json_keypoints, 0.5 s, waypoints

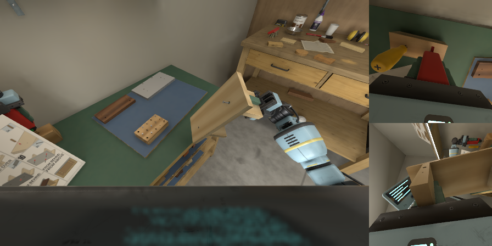R 435 -181 292, -15 89 43, 17 45 -88, 18. L 467 668 154, -1 2 -100, 69 -72 -2, 42. Base. Head 0 50. Camera 96 0 583, 64 0 -77, 0 -100 0
{"right": {"points": [453.0, -287.7, 240.5, 431.5, -189.3, 308.4, 437.7, -172.3, 275.4]}, "left": {"points": [468.1, 665.1, 273.7, 488.1, 645.4, 153.1, 445.1, 689.8, 154.5]}, "base": [0.0, 0.0, 0.000], "head": [-0.001, 0.873]}

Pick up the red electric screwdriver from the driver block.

{"right": {"points": [452.9, -286.7, 240.8, 432.7, -185.3, 302.6, 436.1, -175.9, 284.8]}, "left": {"points": [469.2, 651.2, 354.5, 485.9, 629.8, 234.8, 452.7, 669.6, 234.3]}, "base": [0.1, -0.2, 0.000]}
